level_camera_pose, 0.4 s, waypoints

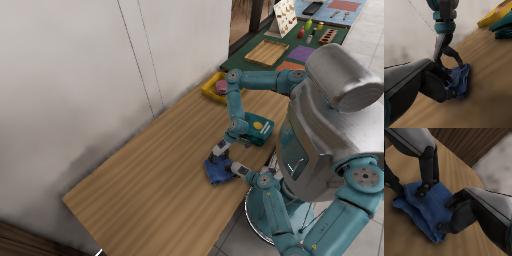R 83 889 552, 1 100 -2, -92 0 -40, 44, tips 15 17 124, 21 76 125, 4 76 125. L 140 875 469, -21 93 30, 73 35 -59, 20, tips 15 -29 124, 21 -64 126, 4 -64 125. Base. Camera 1719, -5 75 66, 100 7 0
R521722388501600498408500460044t500500500i500500500m500500500 L535719367479593530573535441020t500500500i500500500m500500500 B500500500

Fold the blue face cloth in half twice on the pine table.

R521723388501600498408500460045t500499500 L537719366485596524574527439026t500502500i500497500m500497500
